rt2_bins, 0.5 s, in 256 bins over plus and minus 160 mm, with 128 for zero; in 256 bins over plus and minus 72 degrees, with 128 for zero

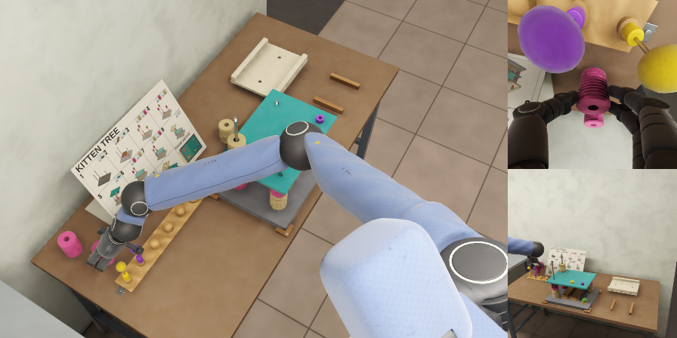R 876 165 74, 43 26 -86, -50 86 1, 45, tips 0 -34 176, 15 34 177, -15 34 178. Base. Camera 52 232 1501, 45 -35 -83, -62 -78 -1

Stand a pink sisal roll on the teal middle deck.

0 114 91 200 128 128 127 204 128 128 128 128 128 128 128 128 128 128 128 128
